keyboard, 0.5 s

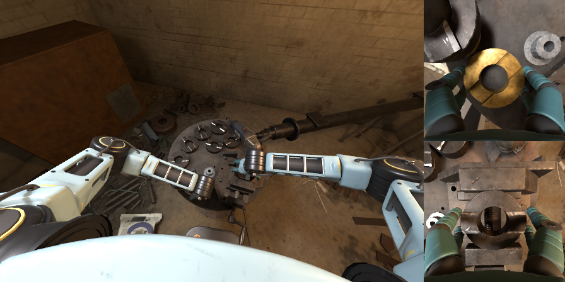R 162 619 278, 10 95 30, 95 0 -32, 107, tips 19 -62 131, 19 61 131, -19 62 131, -19 -62 131. L -60 701 219, -14 95 27, 88 0 47, 90, tips 19 53 131, 19 -54 131, -19 -52 132, -19 51 132. Base. Head 9 54. Camera 1472, 0 81 59, 100 0 0

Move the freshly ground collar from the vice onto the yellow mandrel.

L> d1 r73 s5 e1 x15
